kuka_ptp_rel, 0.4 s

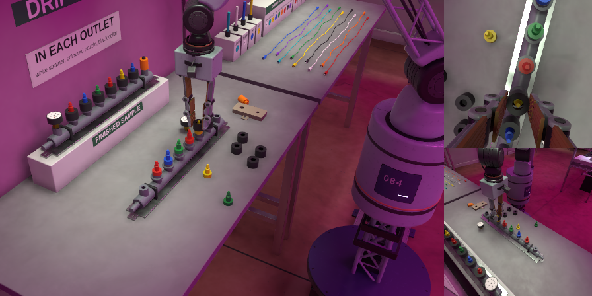R joints 63 34 113 0 34 -69, 345 -614 119, -1 1 -100, 11 -99 -1, 35. Torso joints 132. Base. Camera 1437 -3 919, -73 -35 -59, -46 89 4

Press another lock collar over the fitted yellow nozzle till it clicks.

PTP_REL {A1 -0.04, A2 2.66, A3 0.74, A4 -0.02, A5 -3.34, A6 0.07}
GRIP(27.0)
